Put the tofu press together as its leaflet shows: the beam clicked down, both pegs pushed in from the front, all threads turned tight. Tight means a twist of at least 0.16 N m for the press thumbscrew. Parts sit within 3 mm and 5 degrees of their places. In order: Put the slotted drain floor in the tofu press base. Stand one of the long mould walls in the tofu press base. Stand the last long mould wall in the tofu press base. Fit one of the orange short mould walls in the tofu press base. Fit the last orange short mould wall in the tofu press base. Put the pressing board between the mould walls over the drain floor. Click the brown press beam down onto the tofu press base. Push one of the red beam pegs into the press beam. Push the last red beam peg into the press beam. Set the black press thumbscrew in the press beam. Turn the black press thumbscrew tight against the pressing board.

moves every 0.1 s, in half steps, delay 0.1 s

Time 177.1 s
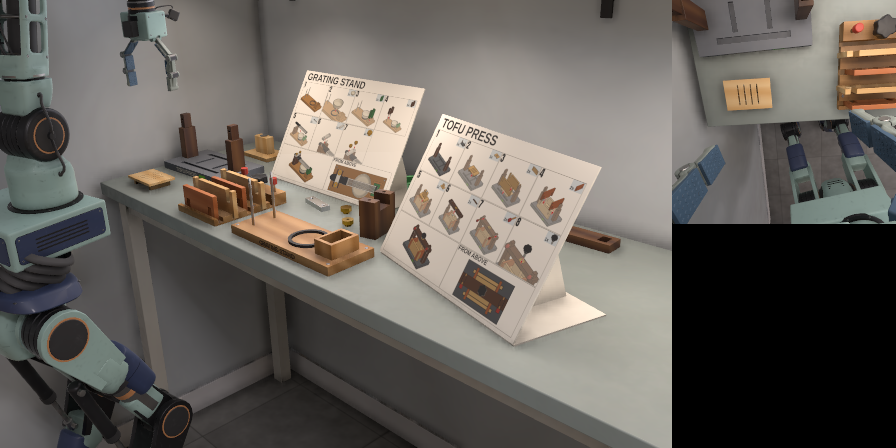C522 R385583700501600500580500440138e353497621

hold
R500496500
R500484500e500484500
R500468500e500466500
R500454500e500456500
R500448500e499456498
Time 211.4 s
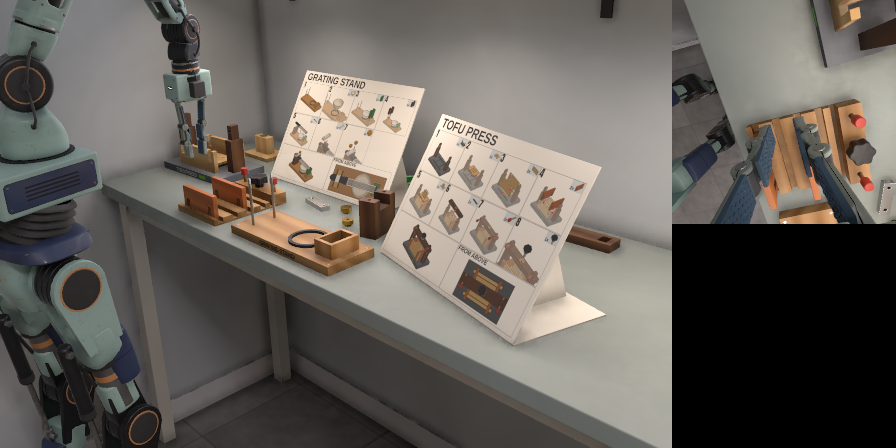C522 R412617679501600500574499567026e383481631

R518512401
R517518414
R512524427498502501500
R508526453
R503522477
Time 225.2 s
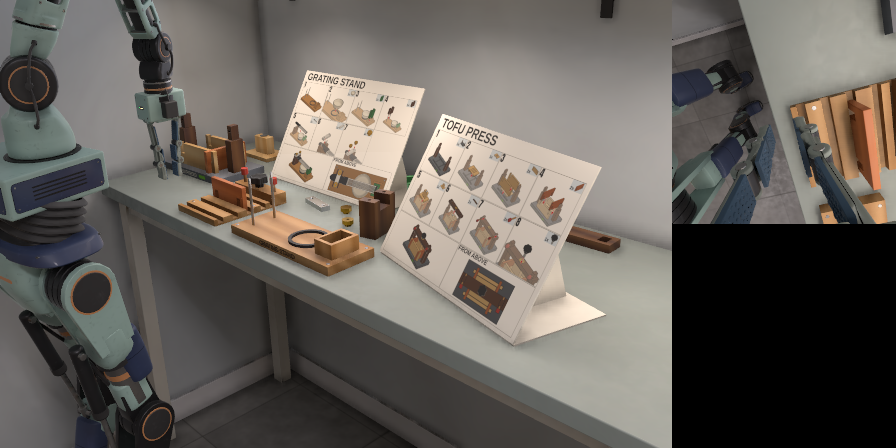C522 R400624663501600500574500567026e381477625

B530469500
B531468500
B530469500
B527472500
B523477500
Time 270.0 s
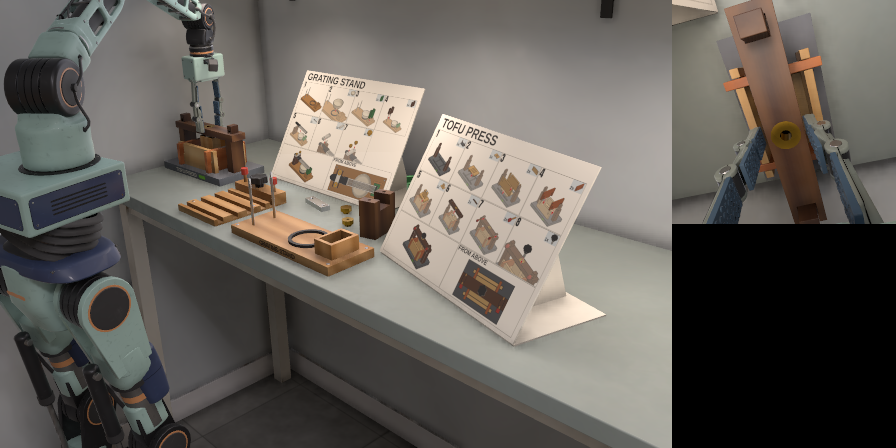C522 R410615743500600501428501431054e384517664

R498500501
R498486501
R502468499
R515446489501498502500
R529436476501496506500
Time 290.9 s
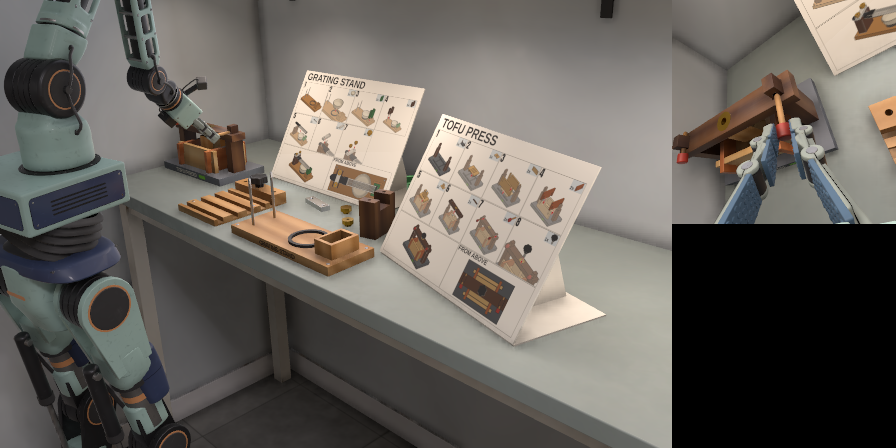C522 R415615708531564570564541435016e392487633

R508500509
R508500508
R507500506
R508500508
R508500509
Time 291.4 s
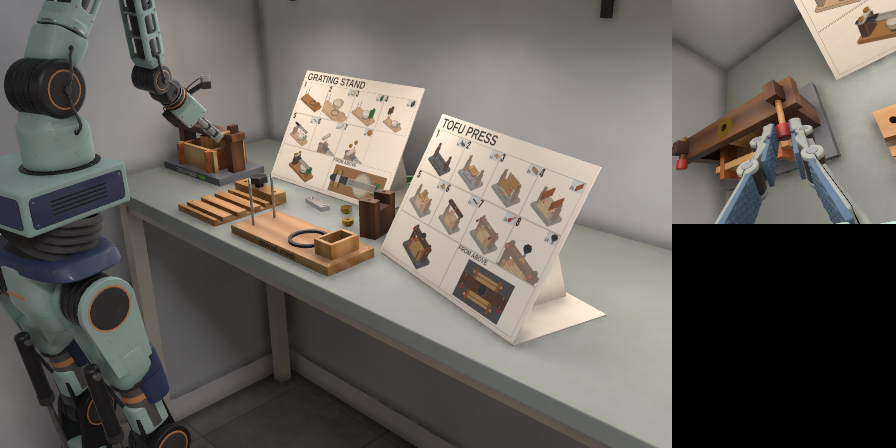C522 R417615710531564570564541435016e393488633

R508500508
R507500506
R508500508
R508500508
R510500507
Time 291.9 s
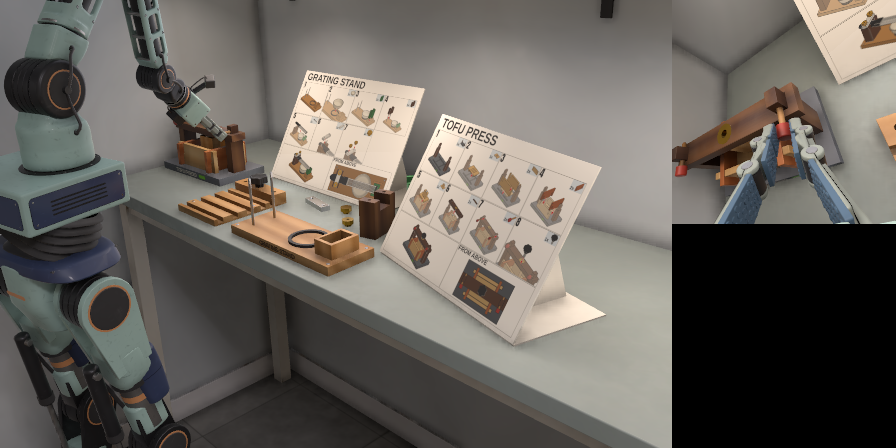C522 R420615713531564570564541435016e394488634

R510500507
R508500508
R508500508
R508500508
R500500500
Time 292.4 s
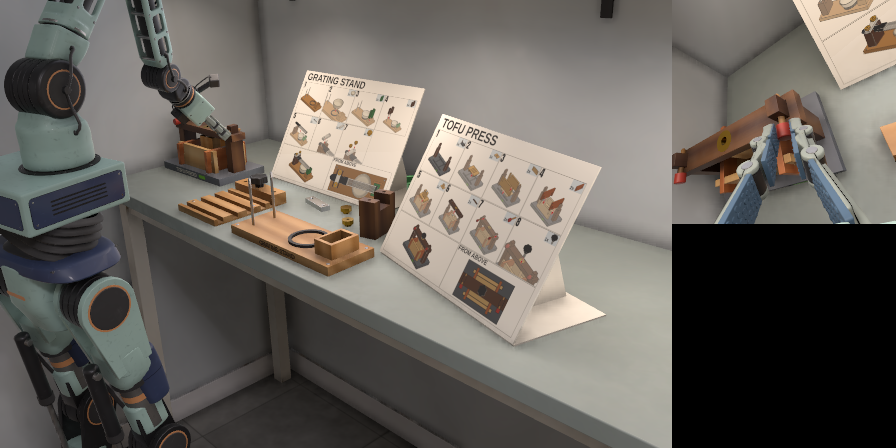C522 R422615714531564570564541435016e395489634

hold
hold
hold
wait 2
R500500500500500500511
hold
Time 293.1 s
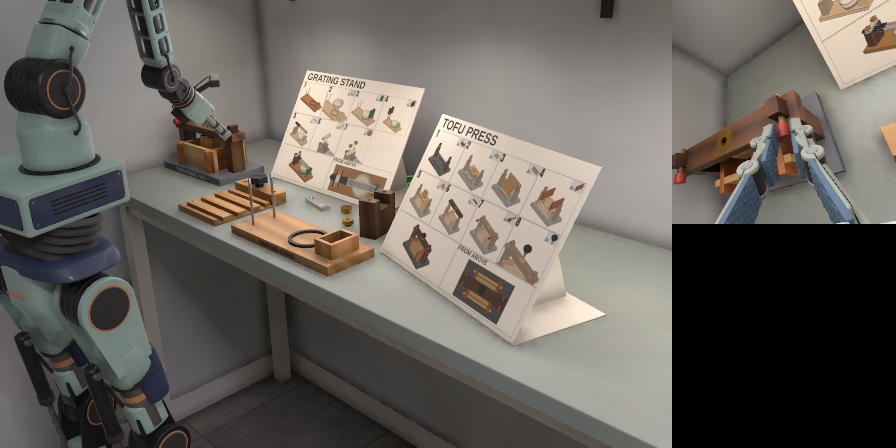C522 R422615714531564570564541435016e395489634

hold
hold
R500500500
R496492491
R491482480
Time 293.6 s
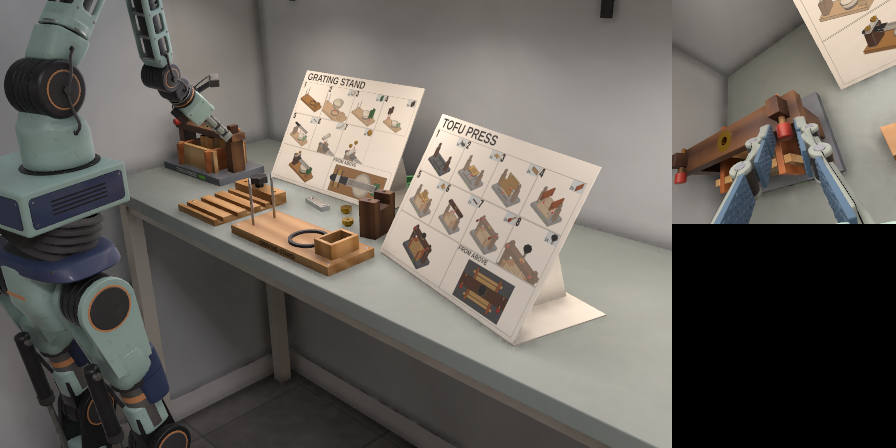C522 R422615714531564570564541435027e395489634

R494476466497500497500
R499478452490498493500
R508486453483492490500
R516496462475488489500
R520504471470484487500
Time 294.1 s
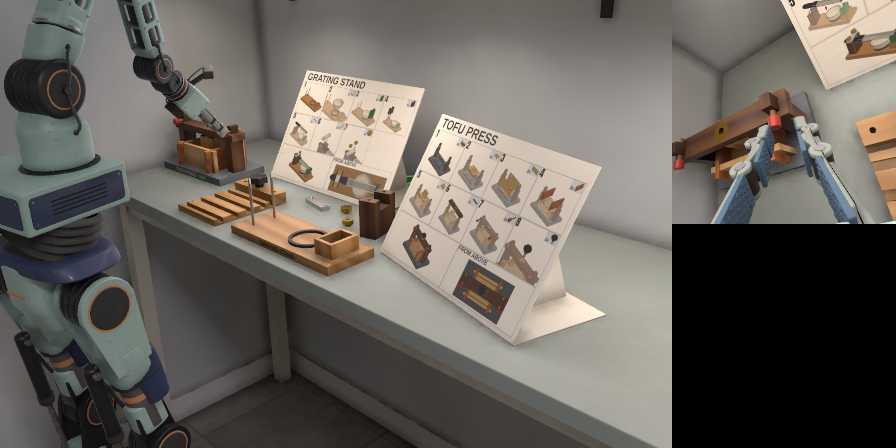C522 R421610705532567567567533434027e390482626

R518508477470484487531
R518508477471482489500
R521508478470480491500
R523508479469480494500
R524508481469480494500
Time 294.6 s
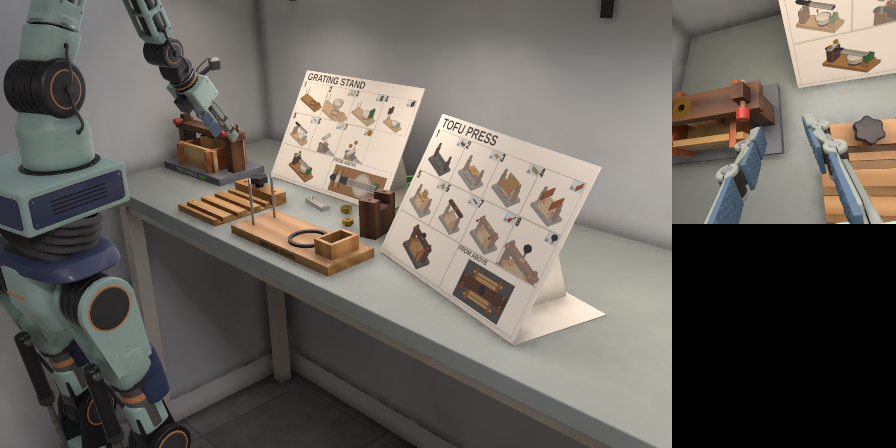C522 R426612698530580552580508440054e385480624

R523508479472478495500
R523510479473476499500
R526510480473476499500
R523510483474476500500
R522508481475474502500
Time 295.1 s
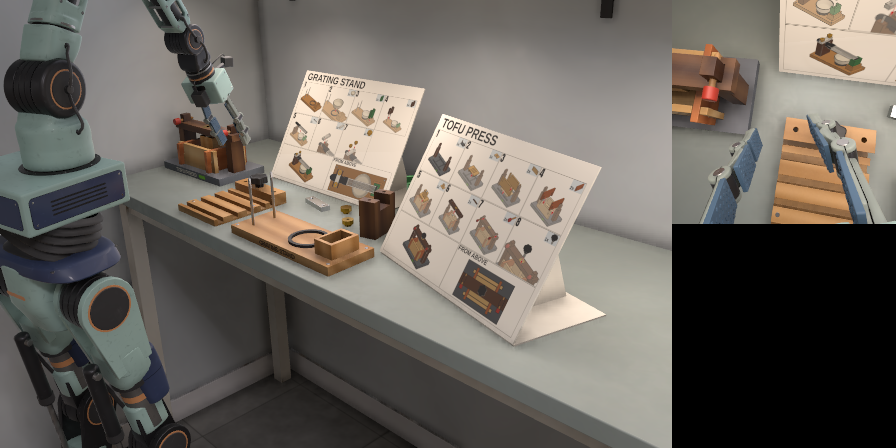C522 R433614692524591534591492459058e387481625

R524508481476472504500
R525510482478472505500
R523510483479474507500
R521512484479472507500
R522512486480470509500
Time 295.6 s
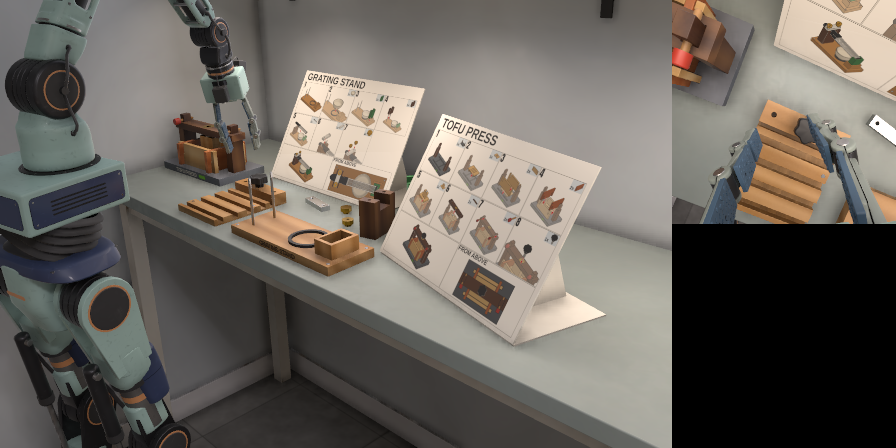C522 R439616687514597518598489486058e397485626

R522514486482470510500
R521518484482472510500
R521524484484474509500
R522532486488478507500
R517534488493486505500
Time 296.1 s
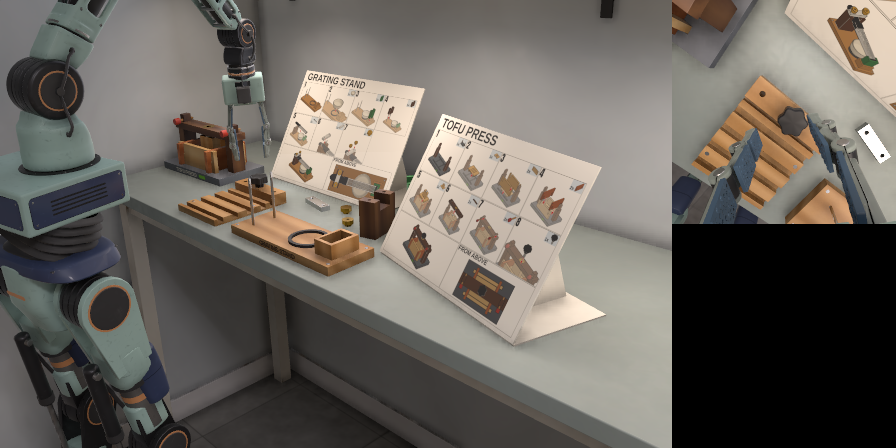C522 R445621683502600502599497515058e408492629

R510530493
R504518498
R500508500
hold
R500500500
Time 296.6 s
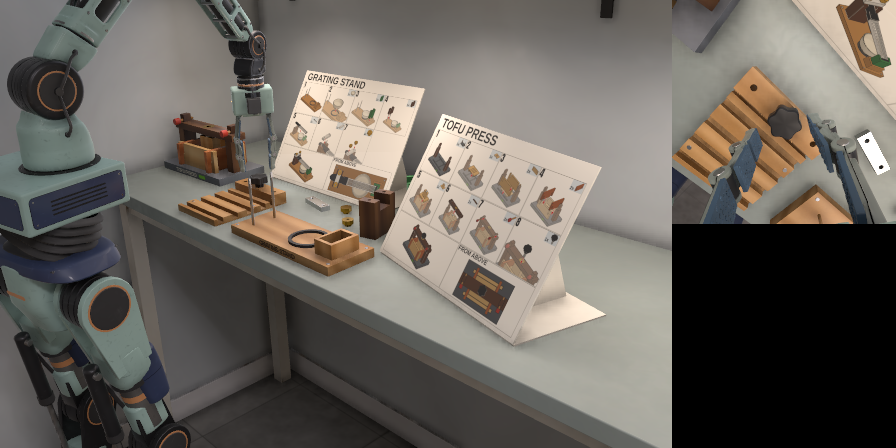C522 R448627682500600499598500521058e413497631

hold
R501506502
R502516504
R502526504
R501530502
R499526503
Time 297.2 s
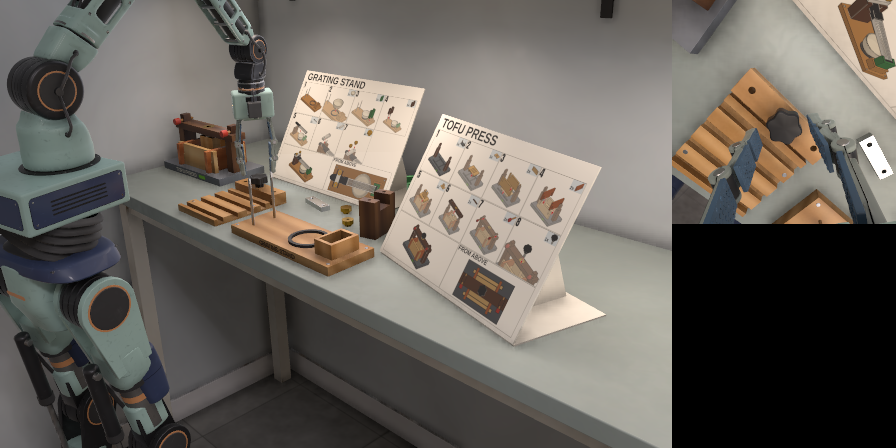C522 R448630682500600499598500521058e414498632

R498522501
R500512500
hold
hold
R500500500500500500471
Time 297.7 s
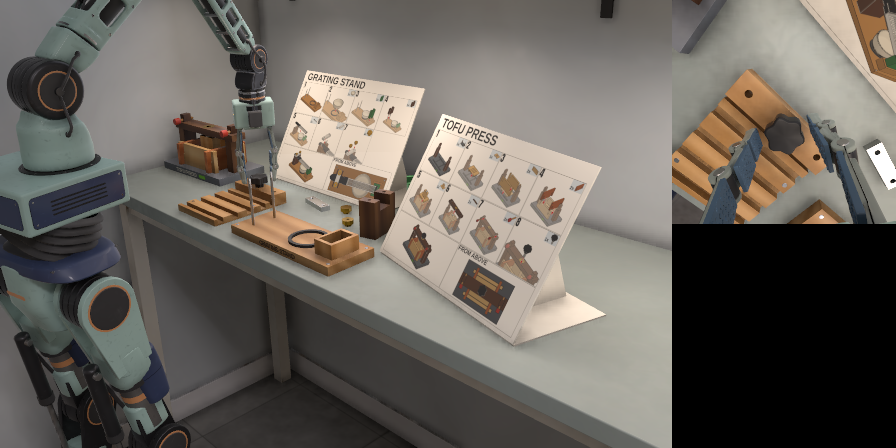C522 R448635682500600499598500521058e415501634

hold
hold
hold
hold
hold
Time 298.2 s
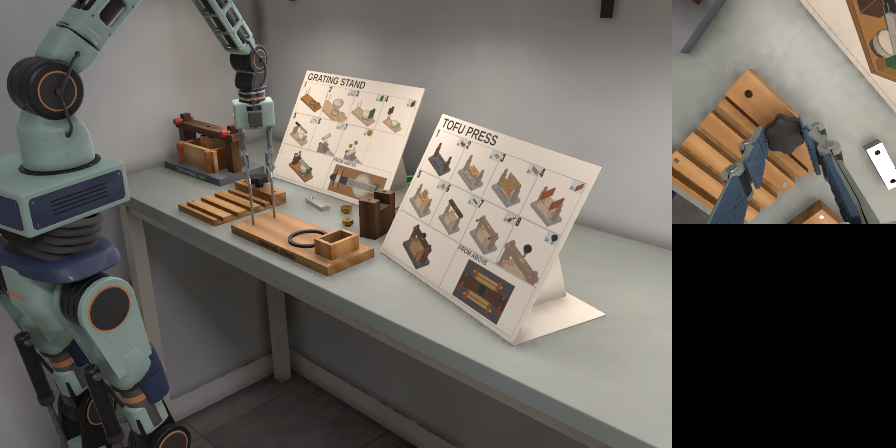C522 R448635682500600499598500521039e415501634

R500494500
R500478500
R498458501
R497440503
R487432510500494500500
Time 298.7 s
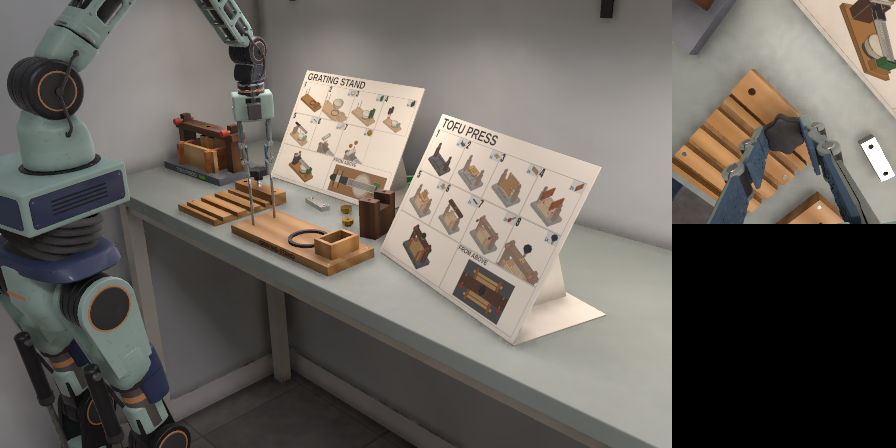C522 R448629683500600500598500521039e414498632

R466430522500484500500
R450436531500472500500
R451454532500466500500
R457468532498464501500
R462476532500462500500
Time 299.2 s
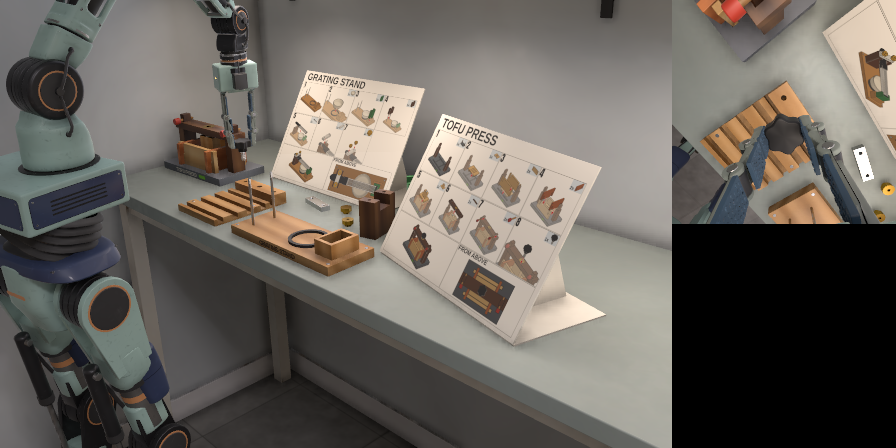C522 R438613689501600500591499541039e406490628

R461478535501462502500
R461478535501462502500
R461482535500462500500
R460482537500462500500
R462482538500464500500
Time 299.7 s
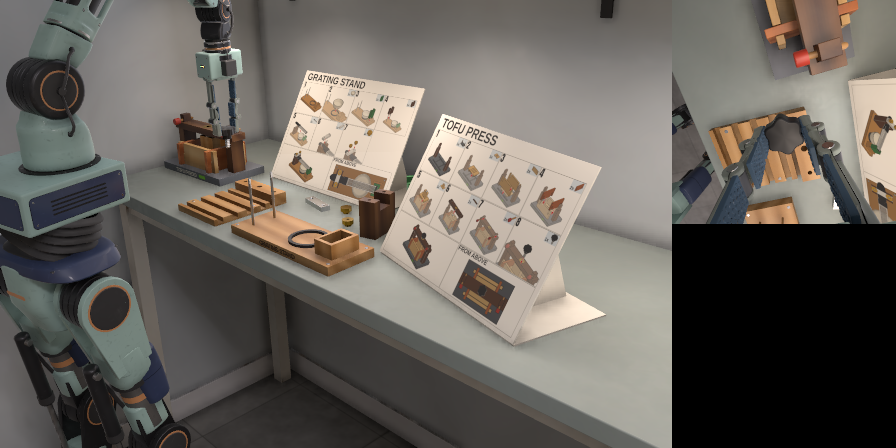C522 R427607698501600500571500571039e403490629

R465484539500464500500
R464484542503462501500
R466484543501462502500
R469486544501464502500
R472488545500464500500
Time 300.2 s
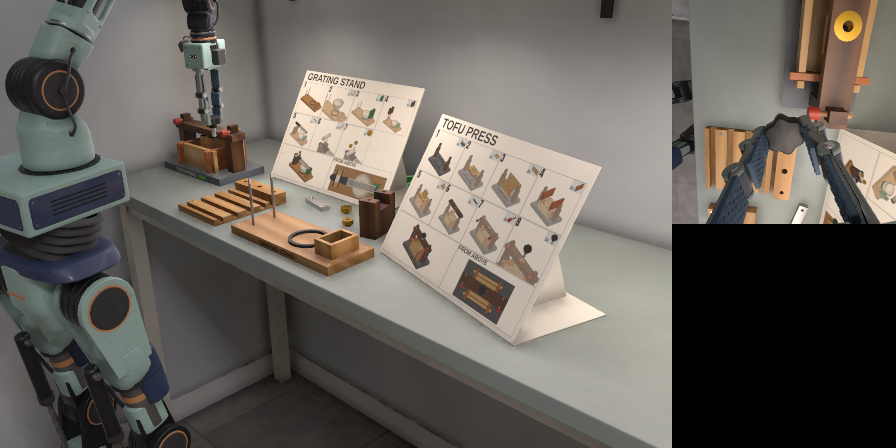C522 R417603709500600500542500591039e402492634

R472486545502462499500
R473486549502462499500
R478488549502464499500
R479488551500462500500
R482490554500462500500
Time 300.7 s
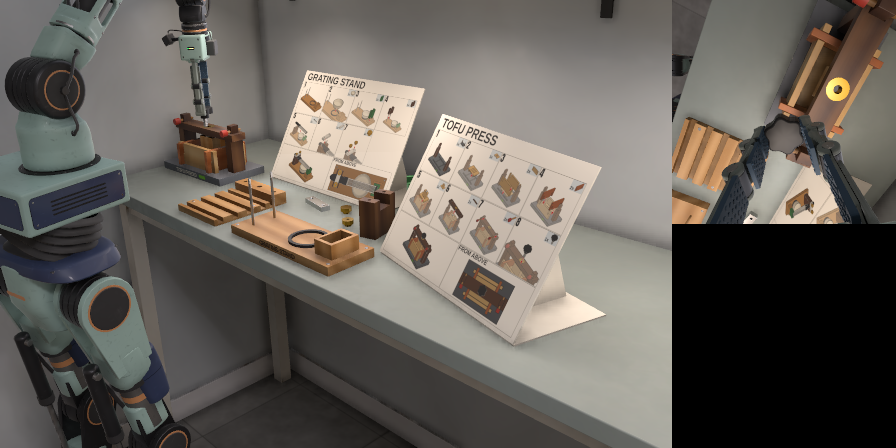C522 R410599722501600500508500600039e402497641

R487492560503462501500
R493496564503466501500
R501506567502474499500
R505516561500484500500
R508526538500492500500
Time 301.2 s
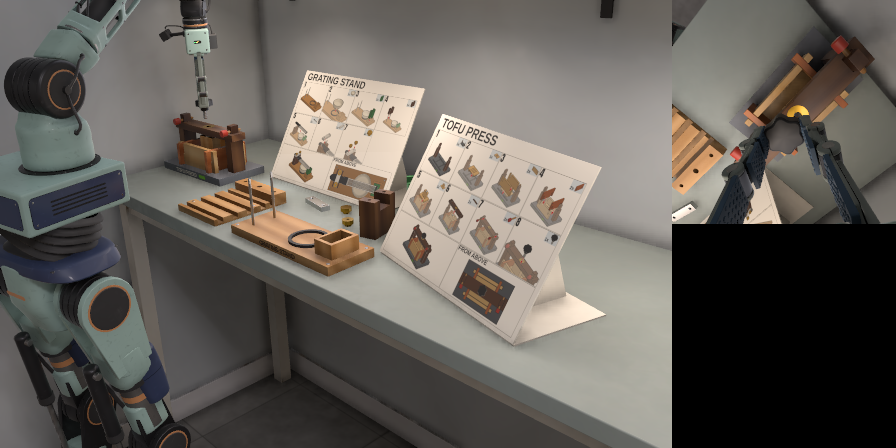C522 R408598739500600500478500597039e402510652

R505524517502498499500
R503512503
hold
hold
R500500500
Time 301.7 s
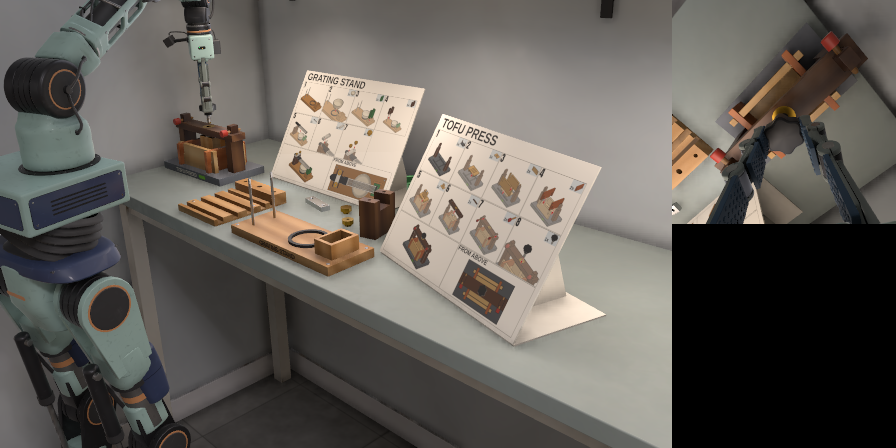C522 R409602743500600500476500597039e401516657

R498502501
R496504500
R497506499
R499508498
R500510500
R500512500
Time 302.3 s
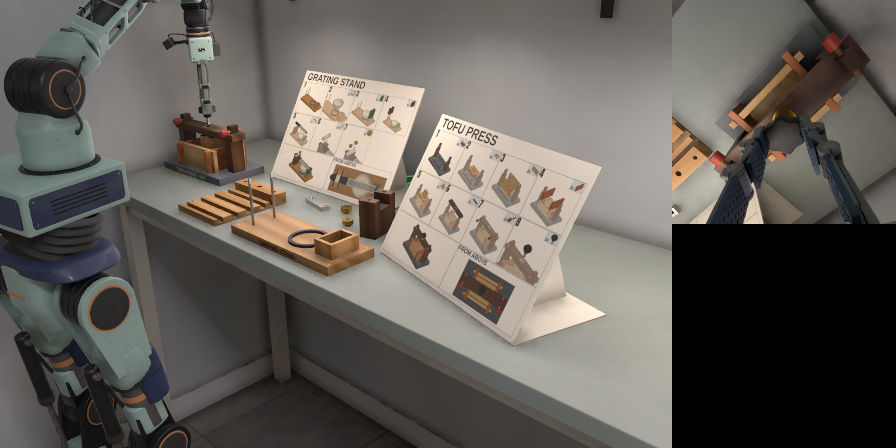C522 R409604743500600500476500597039e401516657

R500512500
R500512500
R500510500
R500512500
R500500500
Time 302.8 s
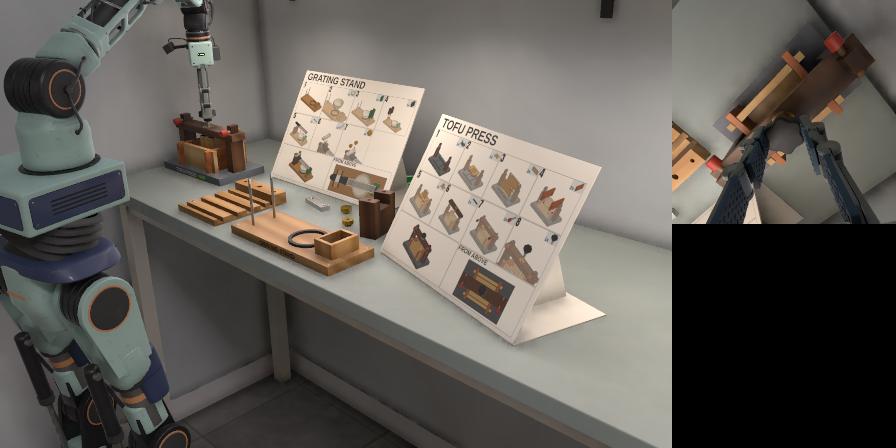C522 R408606743501600500476500597039e401518658

hold
R502500499
hold
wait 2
R503500501500546500500
R503500501500592500500
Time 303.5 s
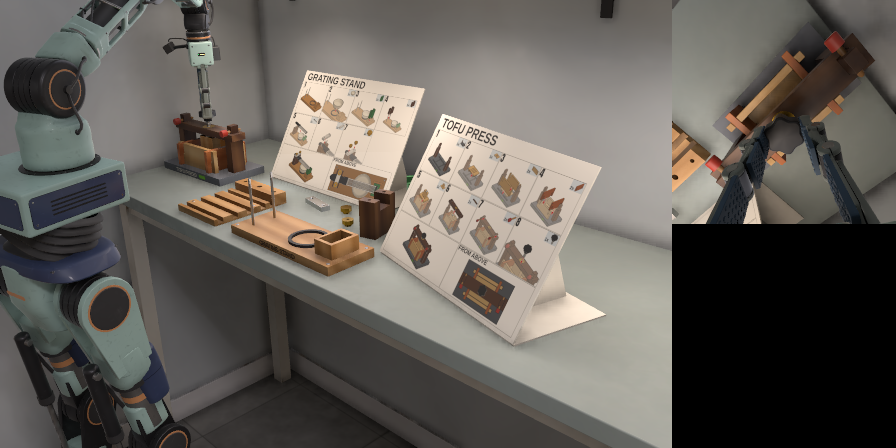C522 R408606743500600500476500597039e401517658

R503502501500612500500
R503502501500612500500
R503502503500612500500
R503502503498614501500
R503502503500614500500
